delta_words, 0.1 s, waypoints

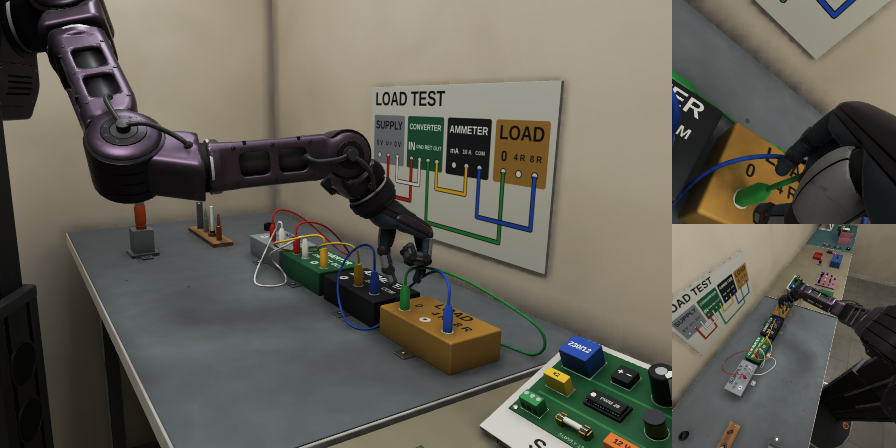R 100 243 761, 2 100 -6, 95 0 32, 14, tips 12 21 105, 13 58 105, 5 36 63, -8 34 55, -18 33 49. Base. Camera 337, 0 21 98, 100 0 0

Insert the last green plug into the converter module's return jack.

R left 1 tipaway 0 open 1t500500500i500500500m500500499r500500500l500500498 B500500500
